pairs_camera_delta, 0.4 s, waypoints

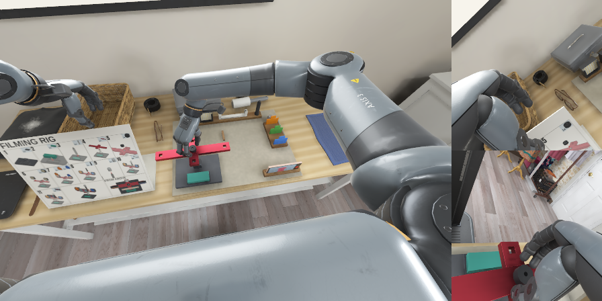R -127 -10 632, 0 52 85, -54 72 -44, 36, tips 17 21 124, 26 73 125, 6 73 125, -13 41 66. L -375 -101 468, 0 53 85, 17 84 -52, 49, tips 17 -14 123, 27 -80 125, 6 -80 125, -13 -40 67. Base. Head -10 58. Camera 704, 0 -53 -85

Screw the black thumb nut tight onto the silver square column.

R: position x=+1 y=-1 z=+1 rotation rx=+0.3 ry=-24.1 rz=-39.6 grip=-1 thumb thumb_x=+0 thumb_y=-1 thumb_z=+0 index index_x=+0 index_y=+0 index_z=+0 middle middle_x=+0 middle_y=+0 middle_z=+0 ring ring_x=+0 ring_y=+0 ring_z=+0 | L: position x=+0 y=+1 z=+0 grip=+1 thumb thumb_x=+0 thumb_y=+0 thumb_z=+0 index index_x=+0 index_y=-1 index_z=+0 middle middle_x=+0 middle_y=+0 middle_z=+0 ring ring_x=+0 ring_y=+0 ring_z=+0 | base forward=+0 left=+0 turn_left=+0.0 | head pan=-0.1 tilt=-0.1
